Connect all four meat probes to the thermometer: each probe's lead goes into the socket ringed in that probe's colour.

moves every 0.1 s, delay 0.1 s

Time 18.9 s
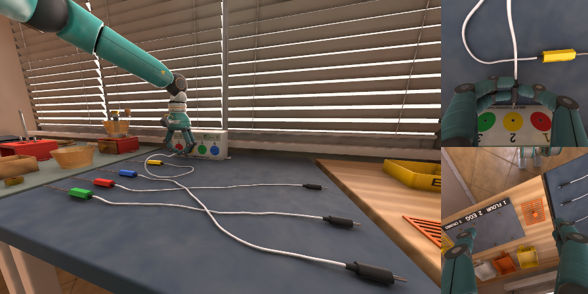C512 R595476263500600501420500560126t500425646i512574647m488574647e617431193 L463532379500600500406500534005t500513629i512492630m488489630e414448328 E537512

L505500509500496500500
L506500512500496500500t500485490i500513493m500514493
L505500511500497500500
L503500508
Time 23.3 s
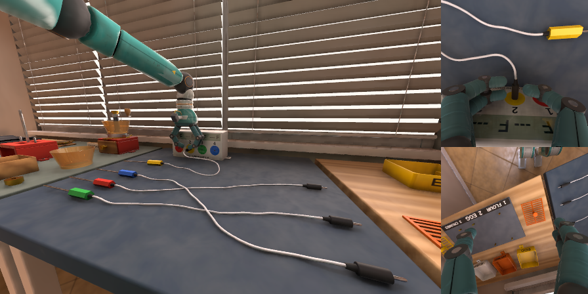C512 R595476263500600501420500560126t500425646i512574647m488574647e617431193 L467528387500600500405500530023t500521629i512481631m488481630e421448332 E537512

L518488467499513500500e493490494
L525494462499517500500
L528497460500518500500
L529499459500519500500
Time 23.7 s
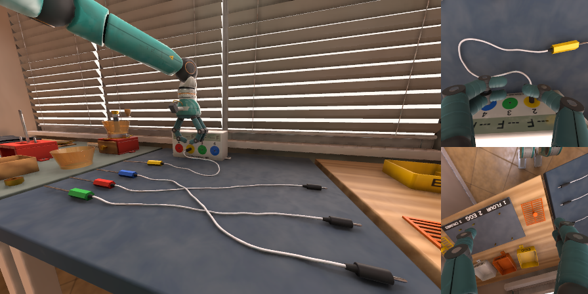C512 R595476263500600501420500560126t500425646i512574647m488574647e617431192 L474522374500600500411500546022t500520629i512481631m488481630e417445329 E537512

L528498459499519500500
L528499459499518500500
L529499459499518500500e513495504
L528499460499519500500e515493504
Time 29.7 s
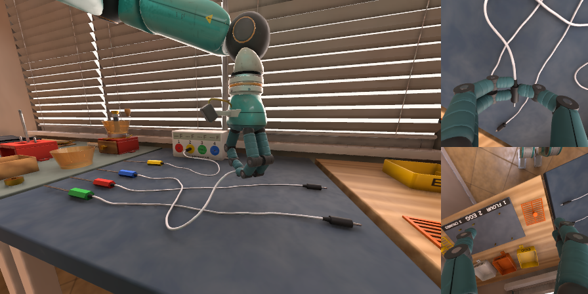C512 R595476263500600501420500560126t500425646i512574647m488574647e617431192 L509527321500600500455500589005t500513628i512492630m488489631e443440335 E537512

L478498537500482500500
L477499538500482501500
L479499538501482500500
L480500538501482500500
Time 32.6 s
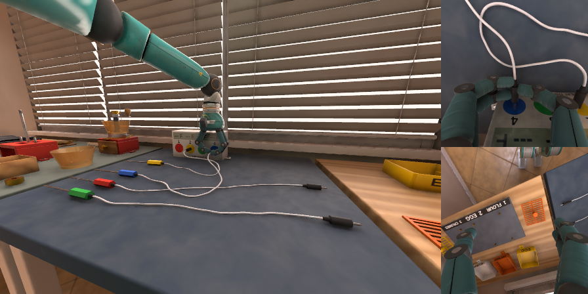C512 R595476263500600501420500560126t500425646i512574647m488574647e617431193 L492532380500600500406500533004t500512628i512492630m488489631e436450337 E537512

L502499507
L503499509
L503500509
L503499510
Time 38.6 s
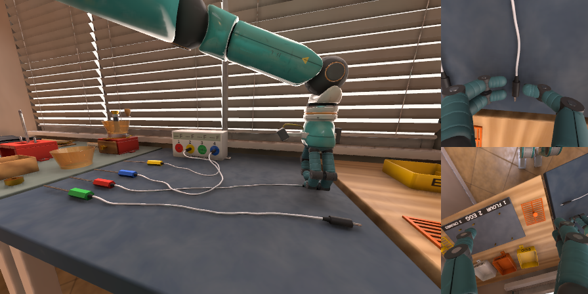C512 R595476263500600501420500560126t500425646i512574647m488574647e617431192 L552538330500600500525500597023t500520630i512480631m488481631e482454332 E537512

L500509500t500495500i500505500m500504500
L500506500t500494500m500505500
L500503500i500506500m500505500
Lt500497500i500505500m500505500
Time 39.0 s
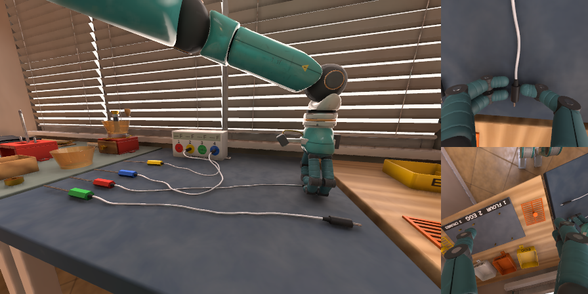C512 R595476263500600501420500560126t500425646i512574647m488574647e617431192 L553541330500600500525500597015t500516630i512484631m488484631e483456332 E537512

Lt500498500i500505500m500505500
Lt500497500i500505500m500505500
Lt500502500i500505500m500499500
Lt500501500i500501500m500501500
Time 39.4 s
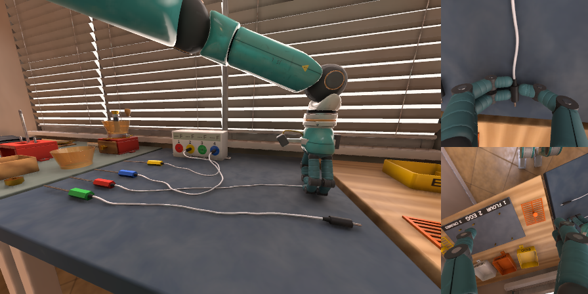C512 R595476263500600501420500560126t500425646i512574647m488574647e617431193 L553541330500600500525500597008t500514630i512489631m488488631e483456332 E537512

Lt500497498i500502498m500504498
Lt500492496i500504497m500507497
Lt500489494i500507496m500508496
Li500507496m500508496
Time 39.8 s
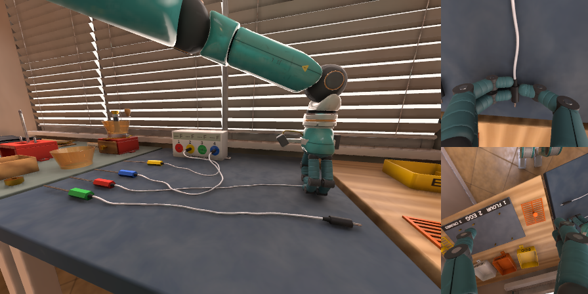C512 R595476263500600501420500560126t500425646i512574647m488574647e617431193 L553541330500600500525500597007t500514629i512491630m488489630e483456332 E537512

L500496500t500490494i500509495m500509495
L498490501500499500500t500490494m500510495
L494482502500496500500
L487477503500493500500t500489494
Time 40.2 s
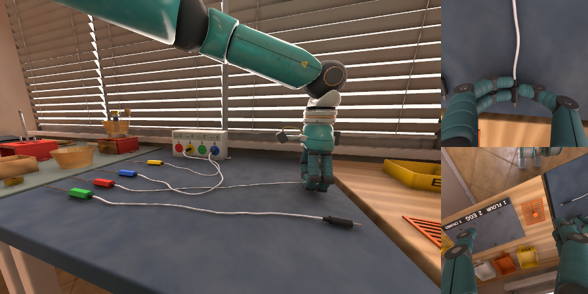C512 R595476263500600501420500560126t500425646i512574647m488574647e617431192 L552539330500600500524500597005t500513629i512491630m488489630e482455332 E537512

L476475507500489500500
L465477512500485500500
L457485518500483500500e459484506
L452493521500482501500e455487505
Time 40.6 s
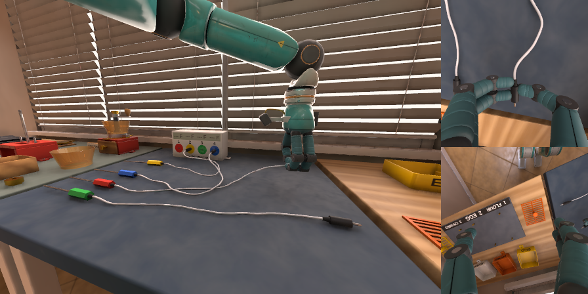C512 R595476263500600501420499560126t500425646i512574647m488574647e617431192 L542529333500600500508500600005t500513629i512491630m488489630e471448335 E537512

L450497523499482501500
L450498523500482500500
L450500522500482500500
L450499523500482501500
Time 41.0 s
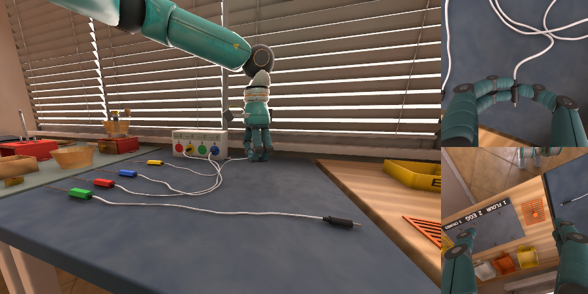C512 R595476263500600501420500560126t500425646i512574647m488574647e617431192 L519527344501600500478500598005t500513629i512491630m488489630e451444336 E537512

L450499523500482501500
L451499523500482500500
L451499523500482500500e460499489
L450499524500481501500e464499488
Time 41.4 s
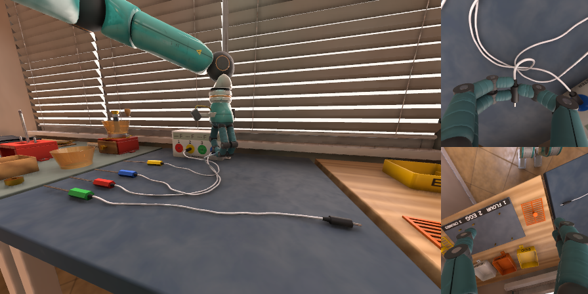C512 R595476263500600501420499560126t500425646i512574647m488574647e617431192 L500527353500600500456500590005t500513629i512491630m488489630e431445334 E537512

L451498524500481501500e466501487
L450499524500482500500e467503486
L451500524500482500500
L452500525500481501500
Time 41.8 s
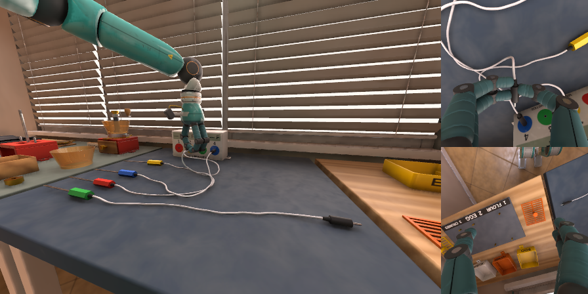C512 R595476263500600501420500560126t500425646i512574647m488574647e617431193 L475526365501600500430500572005t500513629i512491630m488489630e416445328 E537512

L455503524500481501500
L458504525500481500500
L466508525500482500500
L476511524501484501500
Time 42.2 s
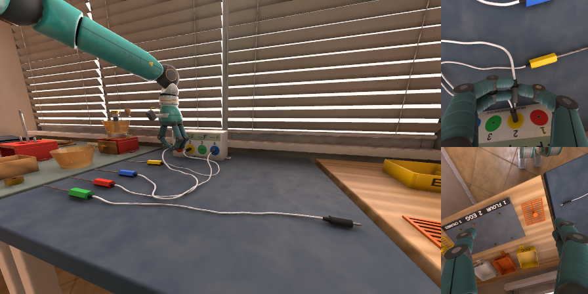C512 R595476263500600501420500560126t500425646i512574647m488574647e617431192 L456528375501600499413501549005t500513629i512491630m488489630e407447324 E537512

L490512524501488501500
L500510523500492501500
L504506517500496500500
L504502511
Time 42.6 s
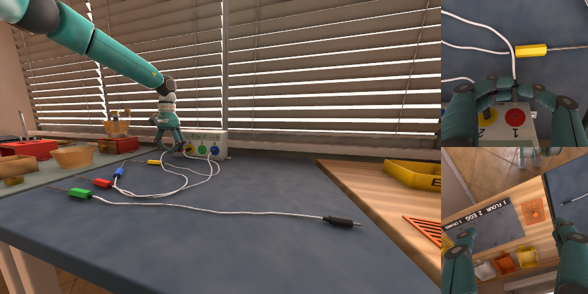C512 R595476263500600501420500560126t500425646i512574647m488574647e617431192 L452532385500600499406500534005t500513629i512491630m488489630e411449327 E537512

L502500507
hold
L500500501
hold
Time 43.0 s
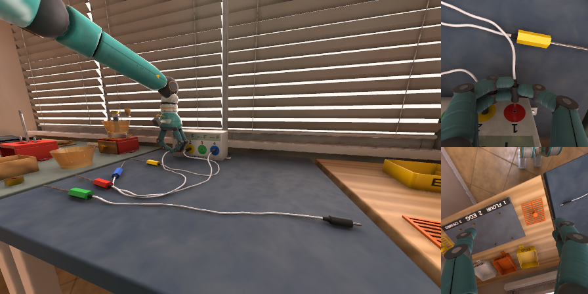C512 R595476263500600501420500560126t500425646i512574647m488574647e617431193 L453532388500600500406500534005t500513629i512491630m488489630e414450329 E537512

hold
L501500503501501500500t500485490i500513493m500514493
L502501507501502500500t500484489m500514492e507498503
L503501508i500514492m500515492
L503500507500501500500t500484489
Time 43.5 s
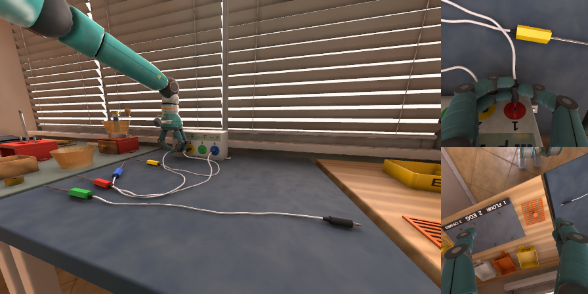C512 R595476263500600501420500560126t500425646i512574647m488574647e617431192 L454533389500600501407500536005t500512629i512492630m488490630e415450329 E537512

L501500505
L501500505
hold
hold
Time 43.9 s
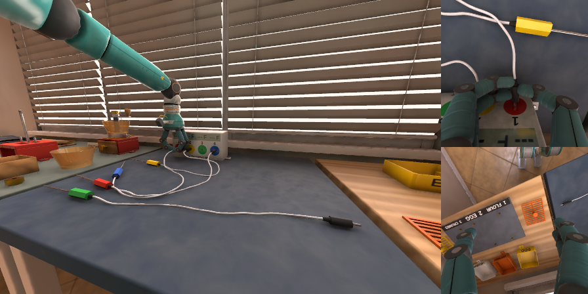C512 R595476263500600501420500560126t500425646i512574647m488574647e617431193 L454533391500600500407500536004t500512629i512492630m488490631e418450331 E537512

hold
L501500504
L502499507
L503499509
L503500509
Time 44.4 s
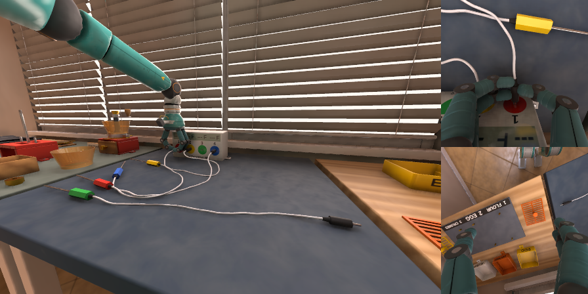C512 R595476263500600501420500560126t500425646i512574647m488574647e617431193 L455533392500600500407500536004t500512629i512492630m488490631e419450331 E537512

L504500509
L504499511
L504499512
hold
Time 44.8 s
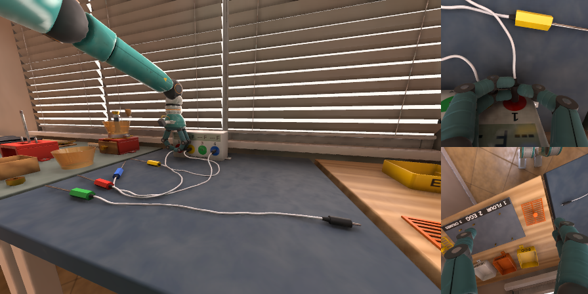C512 R595476263500600501420500560126t500425646i512574647m488574647e617431193 L455533394500600500407500536004t500512629i512492630m488490631e421451333 E537512

L502500506
L501500503
L500500500
L500500498
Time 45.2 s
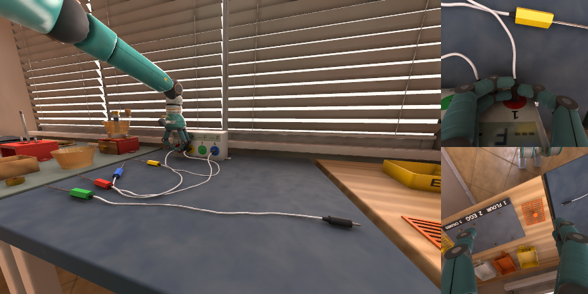C512 R595476263500600501420500560126t500425646i512574647m488574647e617431193 L455533394500600500407500536004t500512629i512492630m488490631e420451332 E537512

L500500498
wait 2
L500500499t500485490i500512493m500513492
L500500500t500494495i500503497m500504496
Lt500504500i500493500m500495499
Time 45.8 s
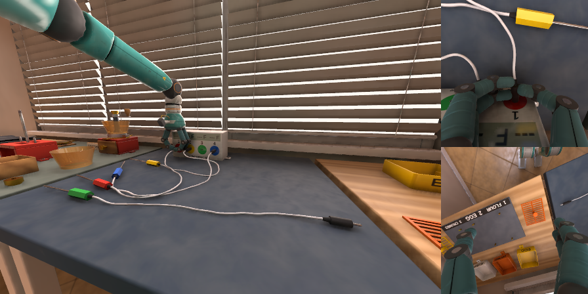C512 R595476263500600501420500560126t500425646i512574647m488574647e617431192 L455533394500600501407500536004t500512629i512492630m488490631e419451332 E537512

Lt500508502i500489501m500491500
Lt500508502i500489501m500491500
L500499499t500506501i500493501
L500495497t500502499i500498500m500497500
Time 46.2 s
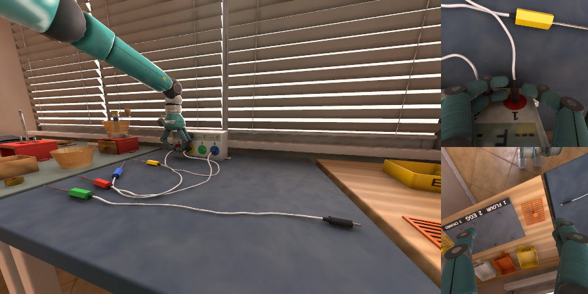C512 R595476263500600501420500560126t500425646i512574647m488574647e617431192 L455533393500600501407500536021t500520630i512482631m488482630e419451332 E537512

L499489494t500500499m500498501
L499482491
L501477487500502500500m500500501
L511480479500507500500m500501500
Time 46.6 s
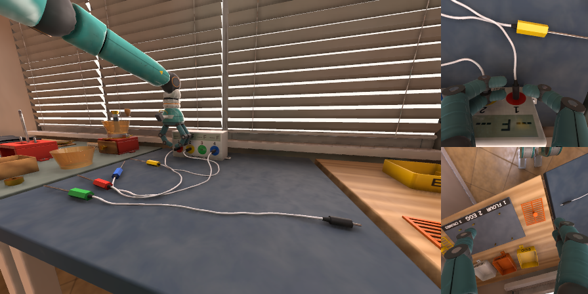C512 R595476263500600501420500560126t500425646i512574647m488574647e617431192 L455527390500600501407500536023t500521629i512481631m488480631e416449330 E537512

L523487472499512500500
L532493468499515500500
L536497465499517500500
L538498464500518500500e508493502
